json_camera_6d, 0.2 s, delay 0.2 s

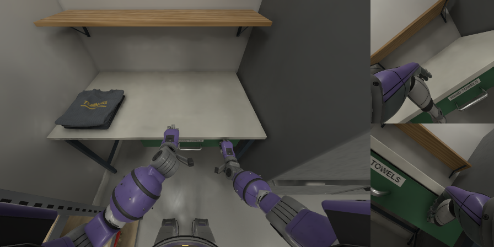R 229 137 798, 0 -3 100, 1 -100 -3, 0, tips 15 40 124, 21 50 126, 4 45 123, -13 51 122. L -47 85 602, 0 32 95, 0 95 -32, 96, tips 15 12 123, 21 -105 124, 4 -106 125, -12 -107 122. Base. Head 0 52. Camera 1429, 0 -62 -78
{"right": {"position": [0.229, 0.137, 0.798], "rotation": [-1.000, -0.009, 0.002, 0.009, -1.000, -0.027], "gripper": 0.000, "thumb": [0.015, 0.040, 0.124], "index": [0.021, 0.050, 0.126], "middle": [0.004, 0.045, 0.123], "ring": [-0.013, 0.051, 0.122]}, "left": {"position": [-0.047, 0.085, 0.602], "rotation": [1.000, 0.002, -0.001, -0.002, 0.948, -0.318], "gripper": 0.096, "thumb": [0.015, 0.012, 0.123], "index": [0.021, -0.105, 0.124], "middle": [0.004, -0.106, 0.125], "ring": [-0.012, -0.107, 0.122]}, "base": [0.000, 0.000, 0.000], "head": [0.001, 0.900]}

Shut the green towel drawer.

{"right": {"position": [0.229, 0.146, 0.790], "rotation": [-1.000, -0.007, -0.001, 0.007, -1.000, -0.022], "gripper": 0.000, "thumb": [0.015, 0.045, 0.123], "index": [0.021, 0.048, 0.125], "middle": [0.004, 0.049, 0.125], "ring": [-0.013, 0.052, 0.122]}, "left": {"position": [-0.047, 0.085, 0.603], "rotation": [1.000, 0.002, -0.001, -0.002, 0.948, -0.319], "gripper": 0.095, "thumb": [0.015, 0.012, 0.123], "index": [0.021, -0.105, 0.125], "middle": [0.004, -0.106, 0.125], "ring": [-0.012, -0.106, 0.122]}, "base": [0.000, 0.000, 0.000], "head": [0.001, 0.900]}
